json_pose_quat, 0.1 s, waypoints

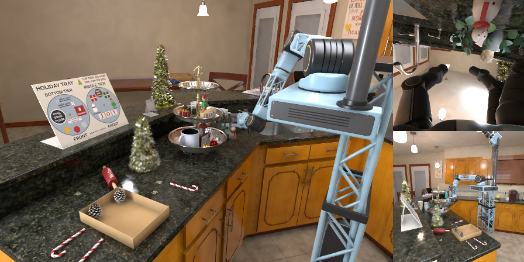R 590 -486 162, 69 -71 -18, 70 71 -12, 49, tips 0 -37 176, 30 121 161, 0 35 178, -30 122 159. Base. Camera -94 1044 681, 52 -78 -35, -83 -56 1
{"arm": {"position": [0.590, -0.486, 0.162], "rotation": [0.574, 0.256, 0.724, -0.284], "gripper": 0.049, "thumb": [0.000, -0.037, 0.176], "index": [0.030, 0.121, 0.161], "middle": [0.000, 0.035, 0.178], "ring": [-0.030, 0.122, 0.159]}, "base": [0.000, 0.000, 0.000]}

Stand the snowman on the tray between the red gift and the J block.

{"arm": {"position": [0.601, -0.486, 0.148], "rotation": [0.562, 0.296, 0.705, -0.316], "gripper": 0.050, "thumb": [0.000, -0.038, 0.176], "index": [0.030, 0.124, 0.158], "ring": [-0.030, 0.125, 0.157]}}
